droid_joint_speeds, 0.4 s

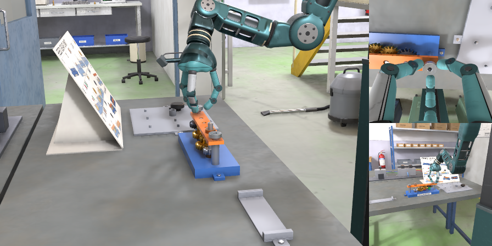R joints 25 16 94 37 -94 117, 480 -116 101, 0 0 -100, -69 -72 0, 30, tips 0 -24 152, 20 11 152, -20 11 152. Torso joints 839. Camera 1050 1047 429, -40 -87 -28, -91 42 -2

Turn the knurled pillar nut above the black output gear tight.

[0.00, 0.29, -0.46, 0.14, -0.76, -1.18, 0.78, 0.000, -0.002, 0.000, 0.000, 0.000, 0.000, 0.000, 0.000, 0.000, 0.000]
